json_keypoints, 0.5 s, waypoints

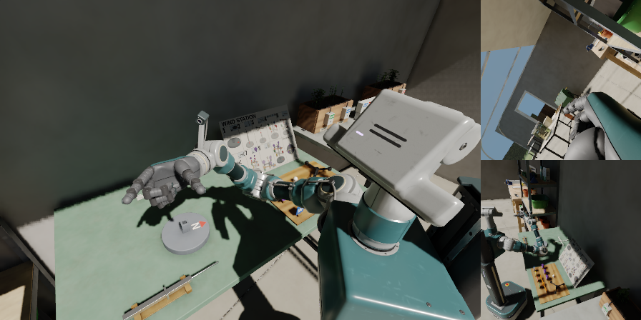R 408 46 419, -46 87 18, 89 46 2, 72, tips 15 -12 123, 15 105 124, 6 44 75, -10 40 67, -21 39 61. Base. Camera 223 295 683, 18 -81 -56, -97 -23 2
{"arm": {"points": [463.0, -58.3, 398.3, 367.3, 25.1, 418.4, 448.7, 67.4, 420.5], "thumb": [15.1, -12.3, 123.0], "index": [15.2, 105.4, 123.7], "middle": [6.0, 43.5, 74.7], "ring": [-10.0, 39.9, 67.4], "little": [-21.0, 38.7, 61.1]}, "base": [0.0, 0.0, 0.000]}

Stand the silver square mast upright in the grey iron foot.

{"arm": {"points": [473.1, -56.5, 398.8, 378.8, 26.4, 412.4, 446.2, 65.8, 414.5], "thumb": [15.1, -2.7, 124.5], "index": [15.2, 90.4, 125.4], "middle": [6.0, 43.5, 74.5], "ring": [-10.0, 40.3, 65.8], "little": [-20.5, 38.6, 60.0]}, "base": [0.1, 0.0, 0.000]}
